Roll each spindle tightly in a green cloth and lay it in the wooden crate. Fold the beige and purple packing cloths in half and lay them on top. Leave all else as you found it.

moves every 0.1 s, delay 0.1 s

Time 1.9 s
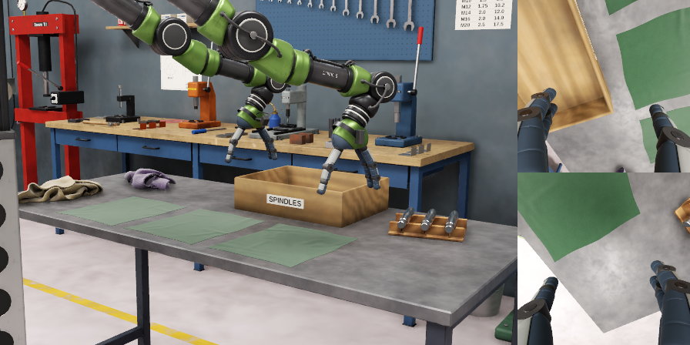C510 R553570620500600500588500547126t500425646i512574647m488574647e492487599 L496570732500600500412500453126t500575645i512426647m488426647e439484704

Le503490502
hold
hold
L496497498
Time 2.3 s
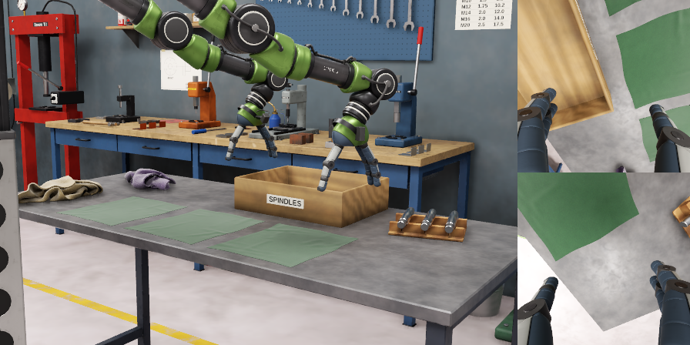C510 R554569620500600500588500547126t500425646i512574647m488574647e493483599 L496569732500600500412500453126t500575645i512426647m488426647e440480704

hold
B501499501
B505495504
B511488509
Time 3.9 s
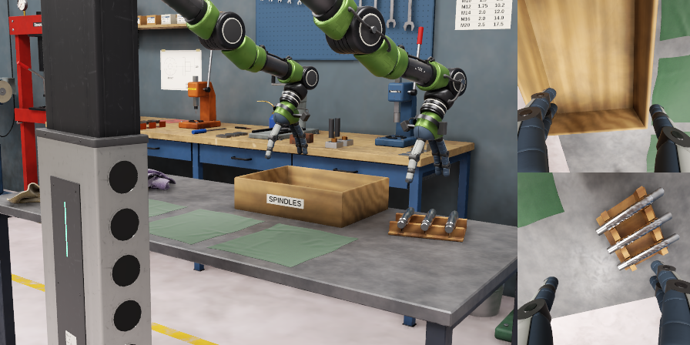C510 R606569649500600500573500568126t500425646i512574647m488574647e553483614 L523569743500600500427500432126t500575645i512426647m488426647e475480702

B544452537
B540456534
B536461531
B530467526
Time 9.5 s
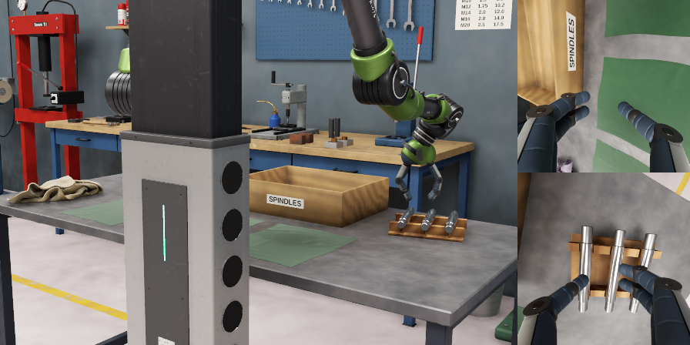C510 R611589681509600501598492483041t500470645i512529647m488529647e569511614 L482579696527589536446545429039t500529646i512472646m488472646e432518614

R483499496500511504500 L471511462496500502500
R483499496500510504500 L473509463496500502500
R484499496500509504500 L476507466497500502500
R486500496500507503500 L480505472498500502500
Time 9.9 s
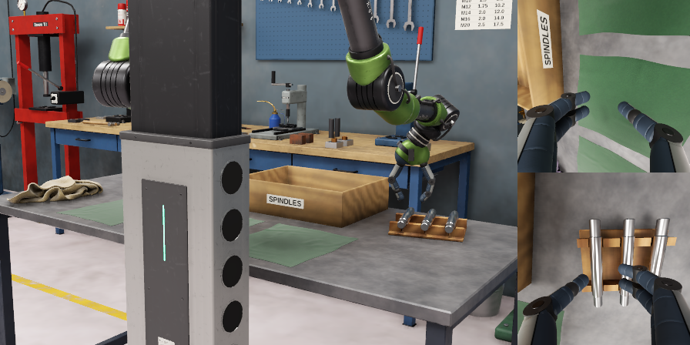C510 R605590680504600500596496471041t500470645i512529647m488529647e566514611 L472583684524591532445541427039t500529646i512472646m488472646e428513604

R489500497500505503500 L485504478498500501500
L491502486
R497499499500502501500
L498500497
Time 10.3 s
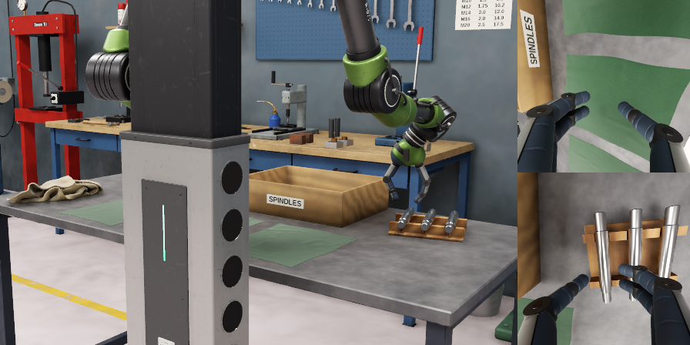C510 R601590679500600500593500464041t500470645i512529647m488529647e563515608 L467585676523592530444538426039t500529646i512472646m488472646e426508597

hold
hold
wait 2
R499499499 L499499499
R499499498
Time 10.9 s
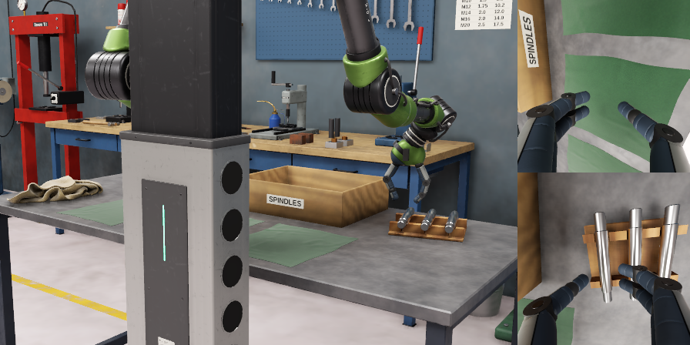C510 R601590679500600500593500463041t500470645i512529647m488529647e563516608 L466585676523593530444538426039t500529646i512472646m488472646e426508596

hold
R499499499 L499500499
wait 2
R499502500
R500506499
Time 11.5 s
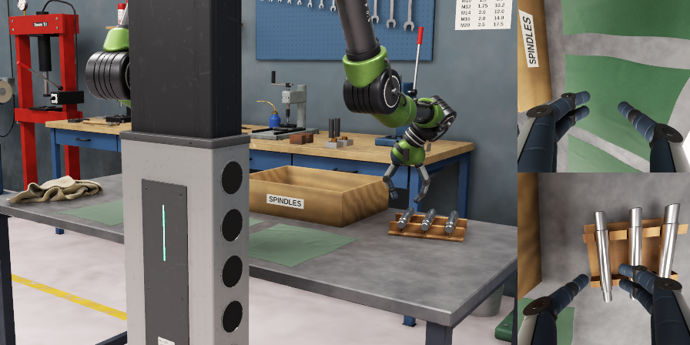C510 R601590679500600500593500463041t500470645i512529647m488529647e563516608 L466585675523593530444538426039t500529646i512472646m488472646e426508596

R500511500
R501516500
R500520500
R500522500
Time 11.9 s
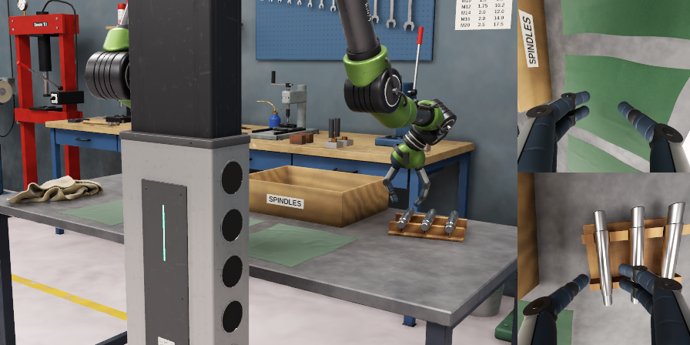C510 R601592679500600500593500463041t500470645i512529647m488529647e564515609 L466585675523593530444538426039t500529646i512472646m488472646e426508596

R500522500501500500500
R501520501
R501517500
R500512500
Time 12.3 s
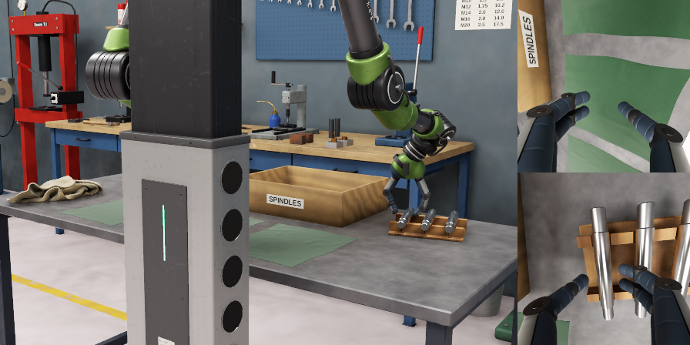C510 R602600679500600500593500463041t500470645i512529647m488529647e566514611 L466585675523593530444538426039t500529646i512472646m488472646e426508596

R500507500
hold
hold
hold
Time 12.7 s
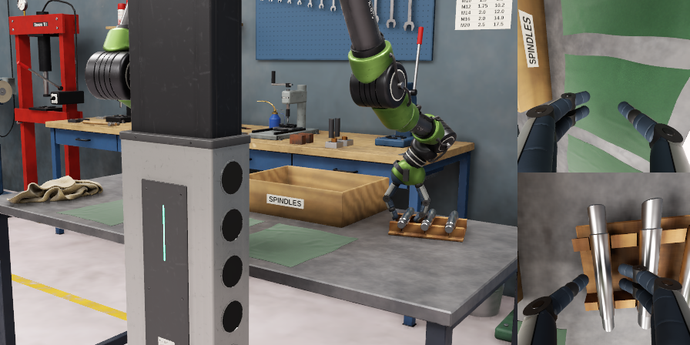C510 R602603680500600500593500464041t500470645i512529647m488529647e567513613 L466585675523593530444538426039t500529646i512472646m488472646e426508596

hold
Rt500505500i500495500m500495500
hold
Ri500495500m500495500
Rt500505500i500495500m500495500
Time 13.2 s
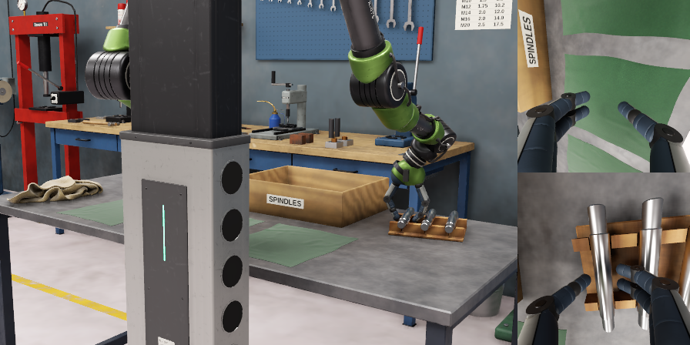C510 R602603680500600501593500464035t500473645i512526647m488526647e567512613 L466585675523593530444538426039t500529646i512472646m488472646e426508596

Rt500505500i500495500m500495500
Ri500495500m500495500
Rt500505500i500495500m500495500
Rt500505500i500495500m500495500
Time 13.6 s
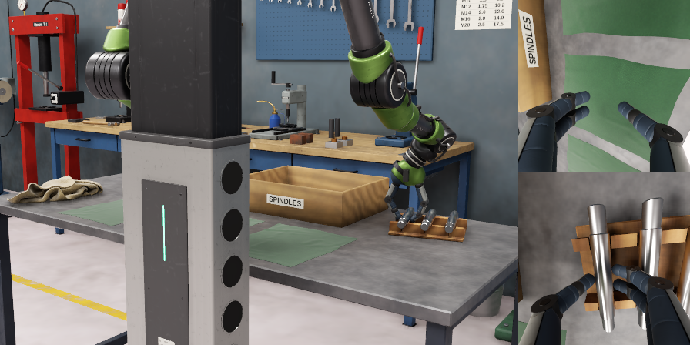C510 R602603680500600501593500464024t500479645i512520647m488520647e567513613 L466585675523593530444538426039t500529646i512472646m488472646e426508596

Ri500499500m500499500
Rt500510496i500492497m500492497
Rt500521490i500483493m500483493
Rt500529484i500475489m500475489
Ri500476489m500476489
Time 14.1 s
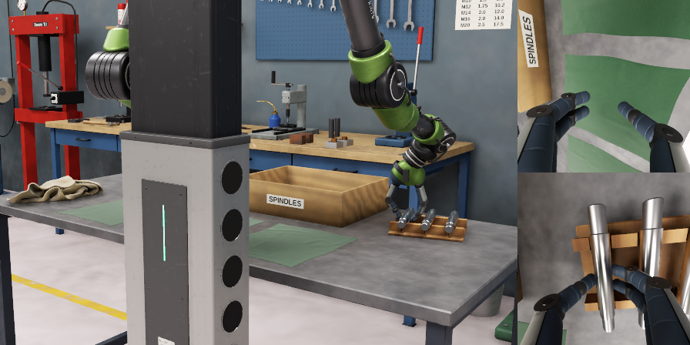C510 R602603680500600500593500464018t500482645i512518646m488518646e567513613 L466585675523593530444538426039t500529646i512472646m488472646e426508596

Ri500475489m500475489
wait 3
R500495499
R500492499
R500485499
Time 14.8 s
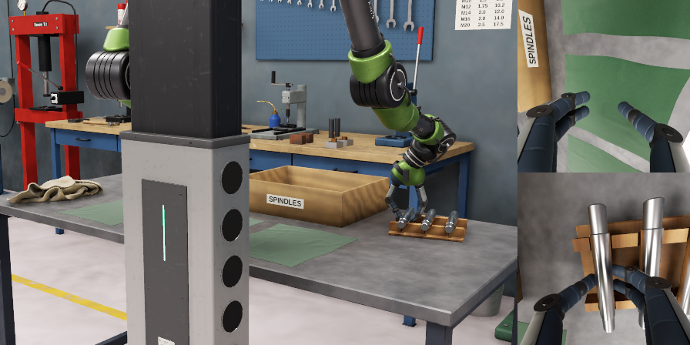C510 R602603680500600500593500464017t500483644i512518646m488518646e567513613 L466585675523593530444538426039t500529646i512472646m488472646e426508596

R499480500 L499499499
R499475500
R499473500
R499476499
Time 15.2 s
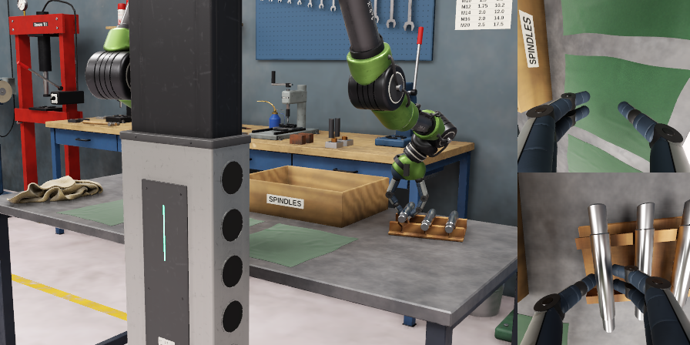C510 R602599680500600501593500463017t500483644i512518646m488518646e566514611 L466585675523593530444538426039t500529646i512472646m488472646e426508596

R499482499
hold
R499494499
hold
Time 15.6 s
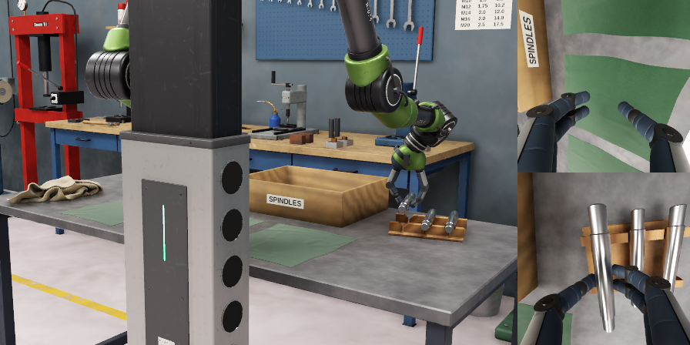C510 R602593680500600501593500464017t500483644i512518646m488518646e564515609 L466585675523593530444538426039t500529646i512472646m488472646e426508596

hold
hold
R495499495500498499500
R491501490501496499500
R484503482502494498500
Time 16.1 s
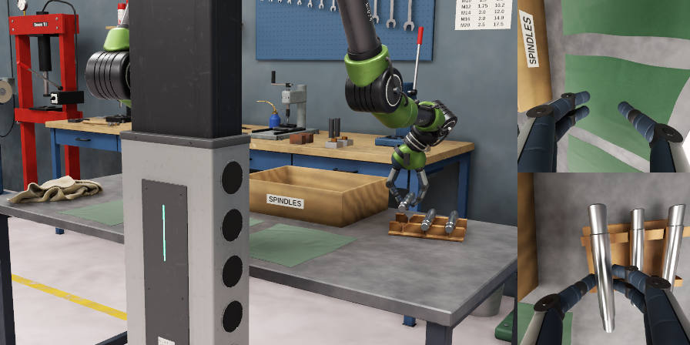C510 R602593679500600501593500464017t500483644i512518646m488518646e564515609 L466585675523593530444538426039t500529646i512472646m488472646e426508596

R479503475502492498500
R474503469503490497500
R470502464503489496500
R468500462503489496500
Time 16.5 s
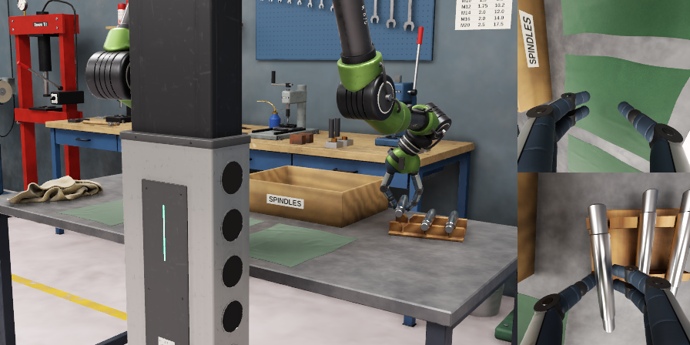C510 R596594673502600503596499471017t500483644i512518646m488518646e558519601 L466585675523593530444538426039t500529646i512472646m488472646e426508596

R467497462503489497500
R468495462503489497500
R468493463502489497500
R466492465502488497500
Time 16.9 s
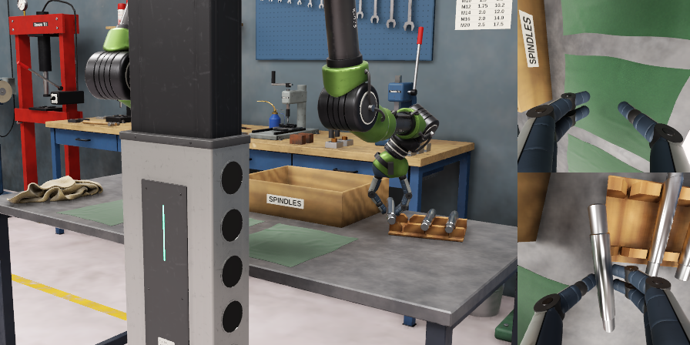C510 R586594661506600507599495483017t500483644i512518646m488518646e546524588 L466585675523593530444538426039t500529646i512472646m488472646e426508596

R463491469502487498500
R459494478501485498500
R455497488500484499500
R453500498498483500500
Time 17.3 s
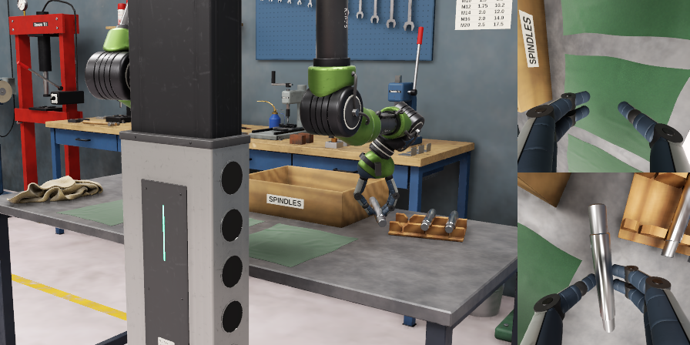C510 R575592651508599510600493498017t500483644i512518646m488518646e537524576 L466585675523593530444538426039t500529646i512472646m488472646e426508596

R452503502498482501500
R452504503498482501500
R452505500498482500500
R452504498498481500500
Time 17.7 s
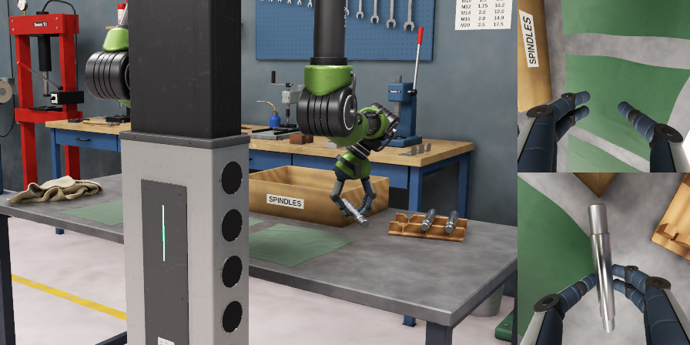C510 R559594650506599510598492517017t500483644i512518646m488518646e535524572 L466585675523593530444538426039t500529646i512472646m488472646e426508596

R452504495498481500500
R452504493498481500500
R452505490497481500500t500526486i500475488m500475488
R453505488497481500500
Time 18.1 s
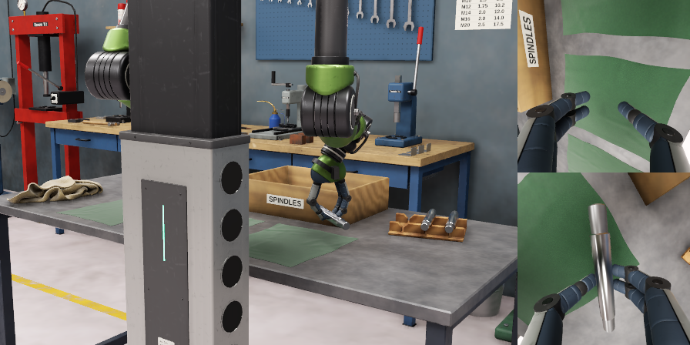C510 R544596650505600509592492538017t500483644i512518646m488518646e535524569 L466585675523593530444538426039t500529646i512472646m488472646e426508596

R454505485497480500500
R456504482498480500500
R457504480498480500500
R459505477498480500500
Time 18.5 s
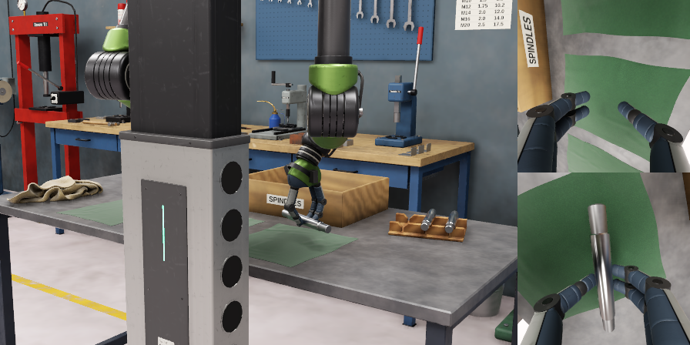C510 R529598645504600506582493557017t500483644i512518646m488518646e537524567 L466585675523593530444538426039t500529646i512472646m488472646e426508596

R461507476497481500500
R465511477497483501500
R470515480496486502500
R478516486496490503500
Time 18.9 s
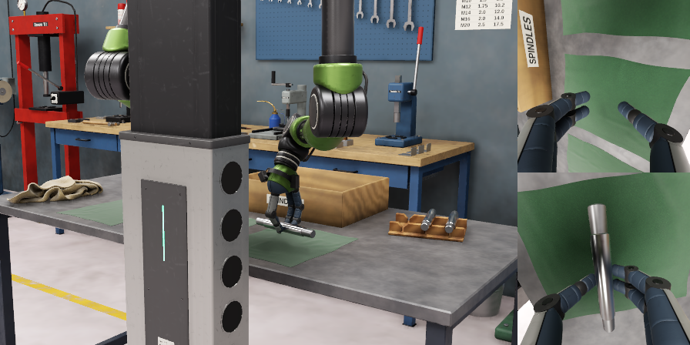C510 R516600638503600504567495574017t500483644i512518646m488518646e540524566 L466585675523593530445538426039t500529646i512472646m488472646e426508596

R485515491496494503500
R492510496
hold
hold
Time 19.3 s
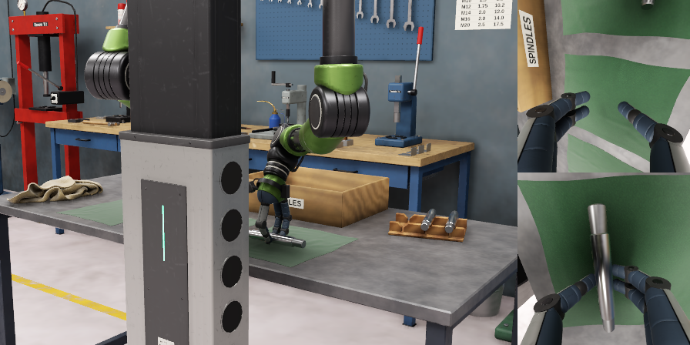C510 R510606634500600500560500580017t500483644i512518646m488518646e540524568 L466585675523593530445538426039t500529646i512472646m488472646e426508596

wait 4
R501499500
hold
hold
hold
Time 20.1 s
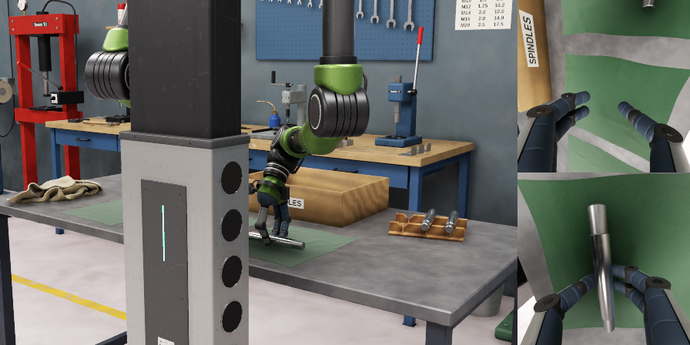C510 R510607634500600500560500580017t500483644i512518646m488518646e540524569 L466585675523593530445538426039t500529646i512472646m488472646e426508596

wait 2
R500499500
R500500500
R500502500t500526487
R500502500
R499502500
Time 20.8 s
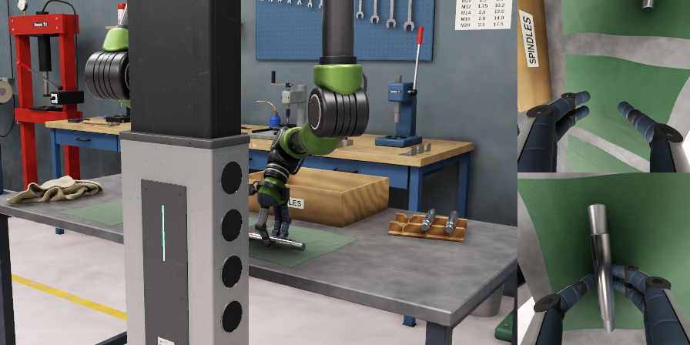C510 R510607634500600500560500580017t500483644i512518646m488518646e540524569 L466585675523593530445538426039t500529646i512472646m488472646e426508596

R499501500
hold
R500500499
hold
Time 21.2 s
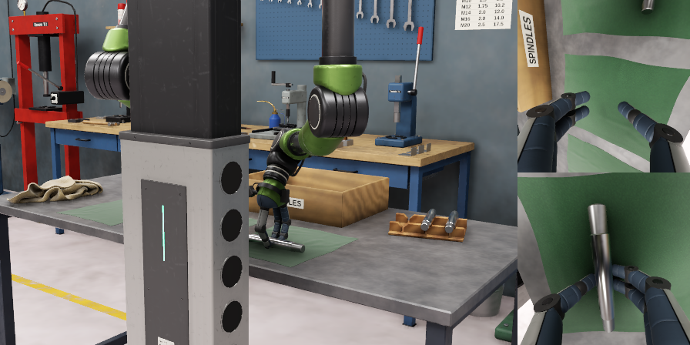C510 R509608634500600500560500580017t500483644i512518646m488518646e540524569 L466585675523593530445538426039t500529646i512472646m488472646e426508596

hold
hold
hold
R500499500
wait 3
R500500500t500520492i500480492m500480492
Rt500507498i500493498m500493498
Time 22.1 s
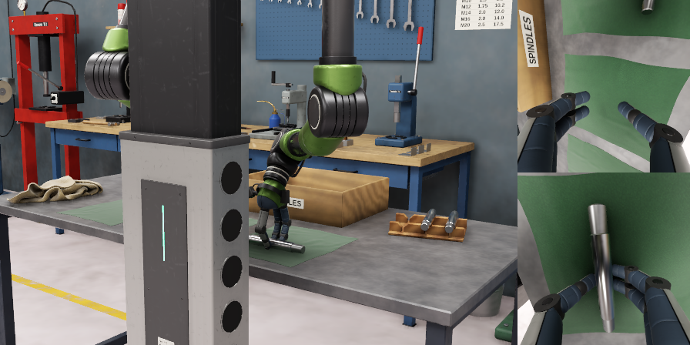C510 R510609634500600500560500580017t500483644i512518646m488518646e540524569 L466585675523593530445538426039t500529646i512472646m488472646e426508596

Rt500499500i500501500m500501500
Rt500498500i500502500m500502500
Rt500498499i500504500m500504500
Rt500497499i500504500m500504500
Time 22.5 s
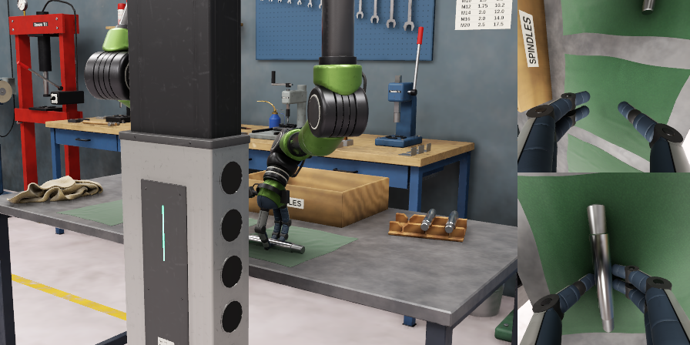C510 R510609634500600500560500580021t500480645i512519646m488519647e540524570 L466585675523593530445538426039t500529646i512472646m488472646e426508596

Rt500494500i500506500m500506500
hold
Rt500496501
hold
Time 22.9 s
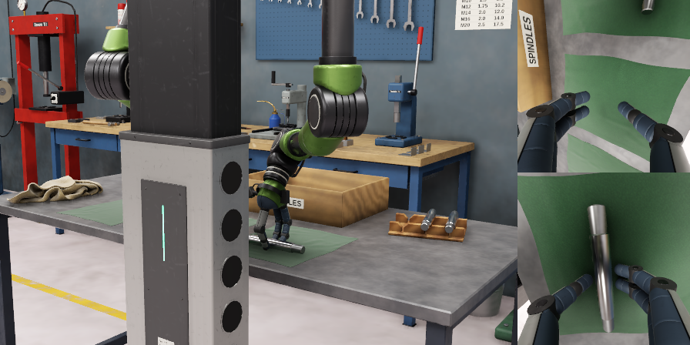C510 R510609634500600500560500580032t500475645i512524646m488524646e540524570 L466585675523593530445538426039t500529646i512472646m488472646e426508596

Ri500501500m500501500
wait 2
R500496499500499499500 L501503495498500501500t500497499i500501500m500501500
R500492499 L502507490496500503500t500491498i500506499m500506499
R500485498501500499500 L502512482493500505500t500496499i500502500m500502500
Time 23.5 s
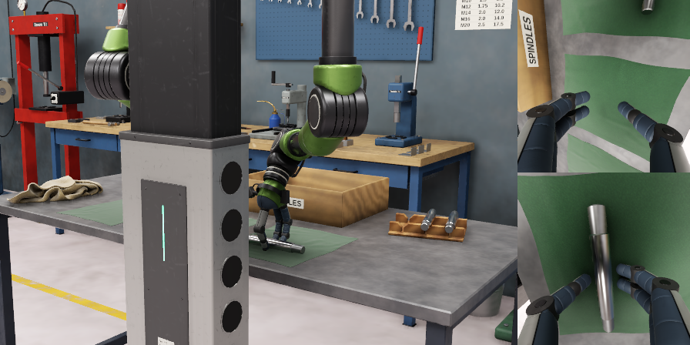C510 R510609634500600500560500580035t500473645i512526646m488526646e540524570 L466585675523593530444538426039t500529646i512473646m488473646e426508596

R501482496502500499500 L501515475491500506500t500491498i500507499m500507499
R503481490502500499500 L500518469489500508500t500504501i500498501m500498501
R506484484502500499500 L500519465488500509500
R509490478 L502519464489500509500
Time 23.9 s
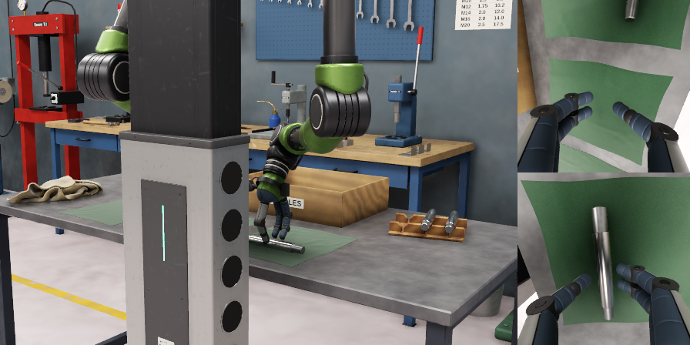C510 R510604633501600502560498580035t500473645i512526646m488526646e540524566 L466589668517596521443527423026t500521644i512477646m488477646e420509601

R511495475501500499500 L504518464490501507500
R511498473 L506516465492501506500
R511499472 L506515466493500505500
R511499472 L509514469494500505500
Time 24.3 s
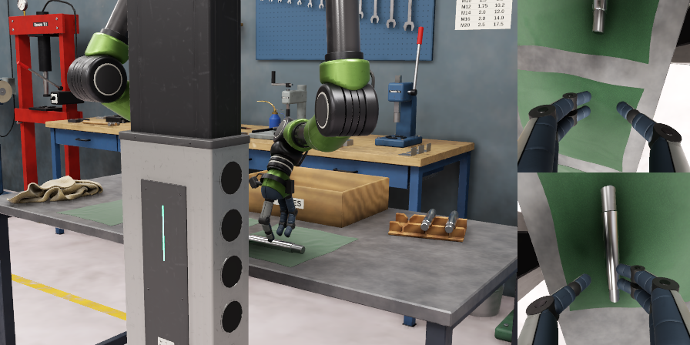C510 R513601626502600503560496580035t500473645i512526646m488526647e543522558 L467596656508599510440513421035t500527645i512474647m488474647e411510611

R511499472 L513514471494500504500
R510500472499500500500 L519513474495500503500
R509501472 L524512475496500502500
R507504474498500501500 L524510475497500502500
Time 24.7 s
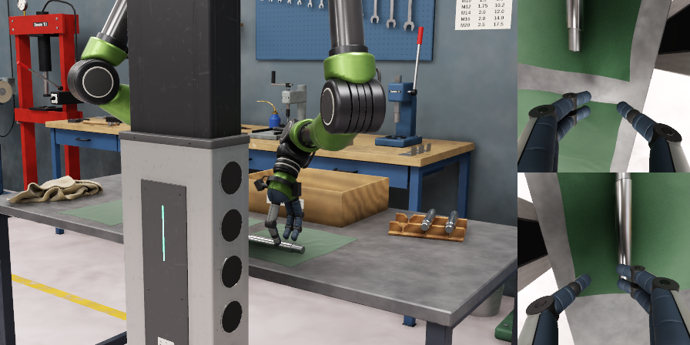C510 R516601617502600503560496580035t500473645i512526646m488526646e544520549 L471600646503600504440505420036t500527645i512474647m488474647e407512625

R505506477 L522508475497500502500
R503508482498500502500 L517506477497500502500
R502507486 L512505481
R501505492 L507503488
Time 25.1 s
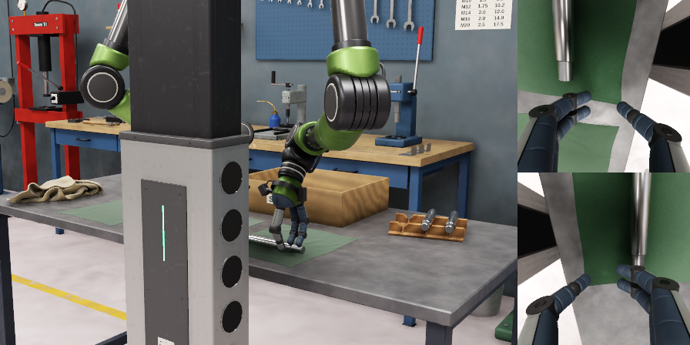C510 R518603609501600501560498580035t500473645i512526646m488526647e545518543 L478603638500600502440502420036t500527645i512474647m488474647e410515636

L503501494
R500501498
hold
hold
hold
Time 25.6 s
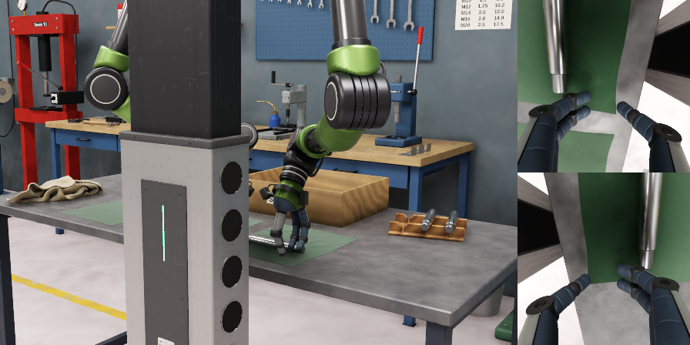C510 R519604607500600500560500580035t500473645i512526646m488526647e545517542 L480604635500600500440500420036t500527645i512474647m488474647e411516639

hold
L501500501
hold
hold
L500500500
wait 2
R500501500t500502500i500498500m500498500 L500501500t500499500i500501500m500501500
R500502501t500506499i500496499m500496499 L500502501
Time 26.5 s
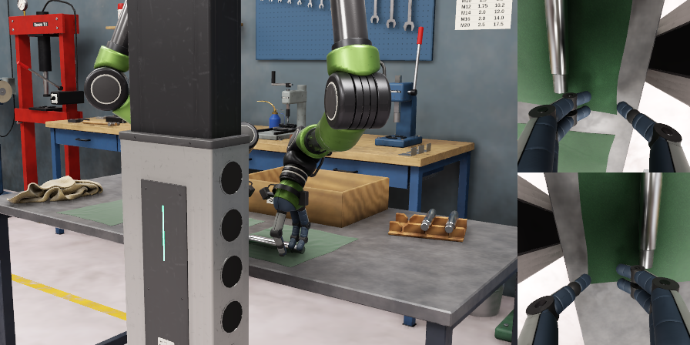C510 R519604607500600500560500580035t500473645i512526646m488526647e545517542 L480604636500600500440500420036t500527645i512474647m488474647e411516639

R500504501t500502500i500498500m500498500 L501503502
R500505501t500499500i500501500m500501500 L501504502501500500500
R501506501501501499500 L501506503
R501507501 L501507503501500499500
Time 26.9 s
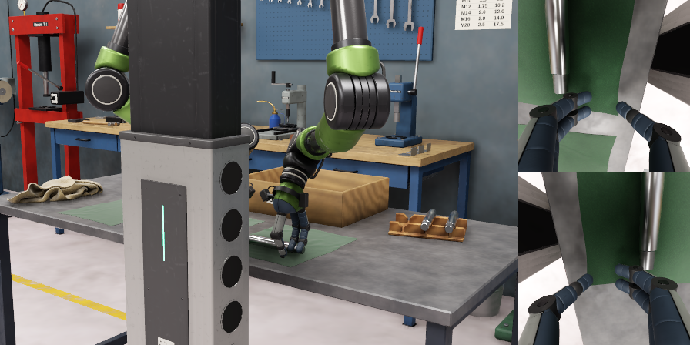C510 R519605607500600500560500580031t500476645i512524646m488524646e544517542 L480605636500600501440501420034t500526645i512475647m488475647e412517639

R501507501502501499500 L502507503501500499500
R500508501 L502507503501500499500
R500507501 L501507502501500499500
R500507501 L500507502
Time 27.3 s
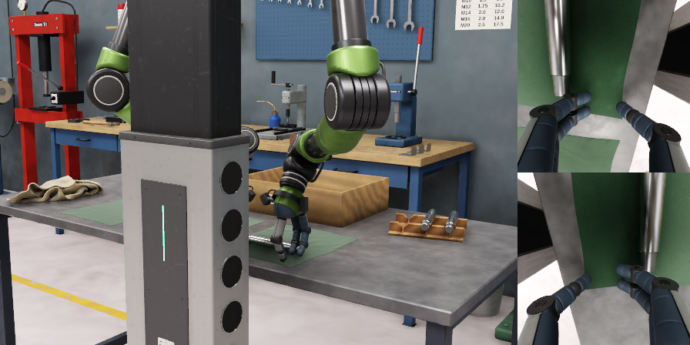C510 R519608607501600502561498580034t500474645i512525646m488525646e545518543 L481608637501600502440502420034t500526645i512475647m488475647e413517639

R500505501 L500505501
R500504500 L500504500
hold
hold
Rt500499501
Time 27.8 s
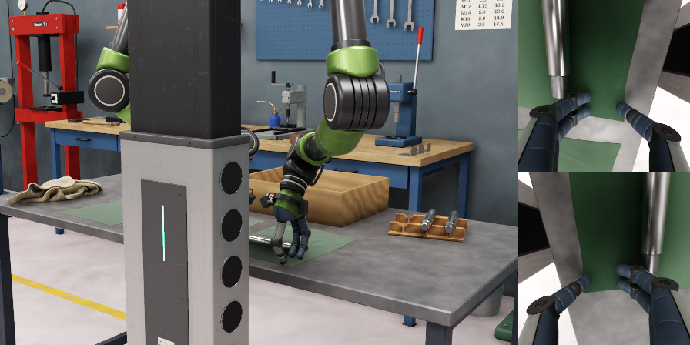C510 R519609607501600502561498580033t500475645i512525646m488525646e544518543 L481609638501600502440502420033t500526645i512475647m488475647e413517638

Lt500501501
hold
R501502500t500498501
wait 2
R501502500t500504500i500496500m500496500 L500502501t500496501i500505500m500505500
R502502501 L501502502
R502502502i500496500m500496500 L502502503t500495500i500506500m500506500
